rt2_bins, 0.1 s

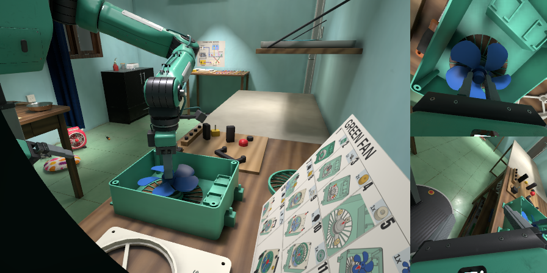R 268 -3 863, -13 81 -57, 60 52 61, 110. L 516 161 843, 0 -1 -100, 59 -80 1, 27. Base. Camera 864 -256 1153, -46 81 -37, 87 49 -1

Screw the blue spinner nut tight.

0 128 128 128 128 128 128 0 128 128 128 129 127 88 255 128 128 128
